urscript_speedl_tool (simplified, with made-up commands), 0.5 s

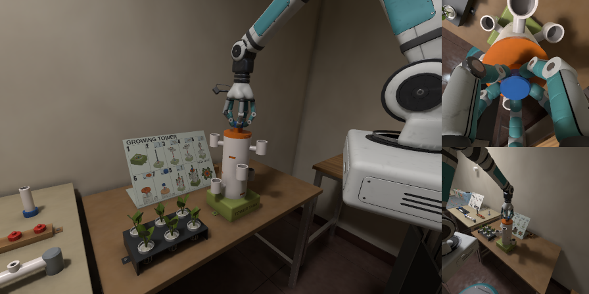R 75 140 770, 0 100 0, 94 0 34, 34, tips 0 -25 145, 23 -10 145, 16 20 145, -14 21 146, -23 -10 145. Base. Camera 1254, 1 30 95, 100 -5 0

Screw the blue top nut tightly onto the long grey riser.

speedl(in_tool([0.000, 0.000, 0.001, 0.00, 0.00, 0.00]), a=5)
rq_move(193)
set_thumb([0.000, -0.015, 0.005])
set_index([0.012, -0.010, 0.006])
set_middle([0.016, 0.013, 0.007])
set_ring([-0.006, 0.023, 0.008])
set_little([-0.021, -0.007, 0.007])
set_base([0.000, 0.000, 0.000])
